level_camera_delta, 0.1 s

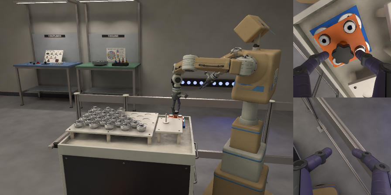R 519 463 1970, -48 74 47, 70 0 71, 38, tips 0 -28 146, 0 27 147. L 211 522 1480, 0 100 1, -53 0 -85, 51, tips 0 34 146, 0 -33 146. Base. Camera 623, 0 27 96, 100 0 0

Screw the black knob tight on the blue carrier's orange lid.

R500500500500500500499t500500500i500500500 L500499500500448499501t500500500i500499500 B500500500
